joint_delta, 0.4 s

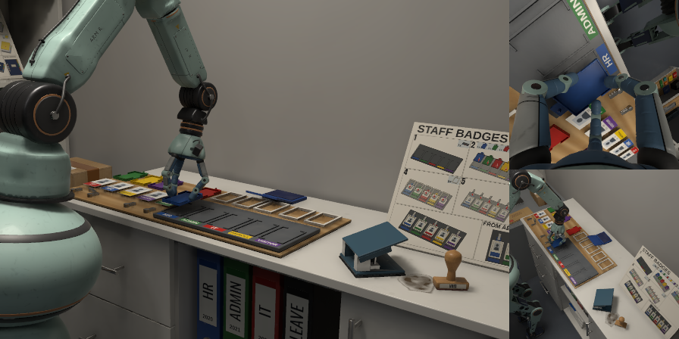R joints 3 28 115 0 46 -120, 354 -20 66, -29 0 -96, -45 88 14, 47, tips 0 -35 146, 22 13 144, -27 20 146. Torso joints 281. Base. Camera -708 -1054 477, 78 58 -23, 60 -80 2

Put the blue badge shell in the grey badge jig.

R506511514490474503485t500506498i500500500m505492498 B500500500
